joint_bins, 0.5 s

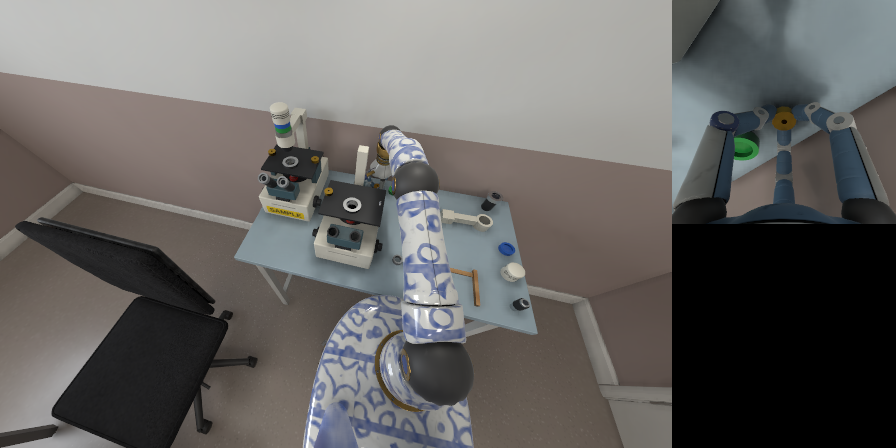R joints -11 66 -3 48 4 61 -8, 705 117 18, 9 2 -100, 96 28 9, 20, tips 0 -18 146, 15 10 146, -15 9 146. Torso joints 465. Base. Camera 11 165 717, 55 11 -83, 19 -98 0

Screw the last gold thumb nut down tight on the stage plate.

128 108 128 111 126 166 129 9 128 128 128 128 128 128 128 128 128 128 128 128 128
